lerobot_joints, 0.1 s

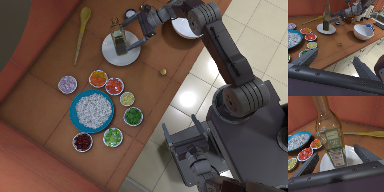R joints 89 80 62 75 63 43, 297 -677 129, 86 -8 -50, -9 -100 0, 110. L joints -40 42 133 121 55 5, 250 -207 224, -8 -84 -54, -100 10 0, 110. Torso joints 866. Camera 422 -152 1144, -9 -22 -97, -92 38 0
{"right_j1.pos": 88.6, "right_j2.pos": 80.1, "right_j3.pos": 62.2, "right_j4.pos": 75.2, "right_j5.pos": 63.0, "right_j6.pos": 42.9, "right_grip.pos": 100, "left_j1.pos": -39.5, "left_j2.pos": 42.1, "left_j3.pos": 132.9, "left_j4.pos": 121.3, "left_j5.pos": 54.7, "left_j6.pos": 4.7, "left_grip.pos": 100, "t1.pos": 866.3}

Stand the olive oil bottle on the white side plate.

{"right_j1.pos": 93.1, "right_j2.pos": 75.4, "right_j3.pos": 66.4, "right_j4.pos": 71.6, "right_j5.pos": 65.9, "right_j6.pos": 42.6, "right_grip.pos": 100, "left_j1.pos": -39.5, "left_j2.pos": 42.1, "left_j3.pos": 132.9, "left_j4.pos": 121.4, "left_j5.pos": 54.7, "left_j6.pos": 4.8, "left_grip.pos": 100, "t1.pos": 866.3}
